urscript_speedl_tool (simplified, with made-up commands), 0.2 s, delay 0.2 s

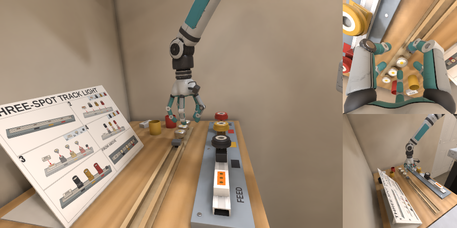R 42 199 699, 0 100 -1, -82 1 57, 72, tips 0 -44 146, 42 -14 147, 27 35 147, -26 36 146, -42 -14 147. Base. Camera 318, -2 25 97, 100 8 0

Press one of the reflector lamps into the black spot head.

speedl(in_tool([-0.046, 0.074, 0.096, 0.00, 0.00, -0.06]), a=5)
rq_move(138)
set_thumb([0.000, 0.000, 0.000])
set_index([0.000, 0.000, 0.000])
set_middle([0.000, 0.000, 0.000])
set_ring([0.000, 0.000, 0.000])
set_little([0.000, 0.000, 0.000])
set_base([0.000, 0.000, 0.00])
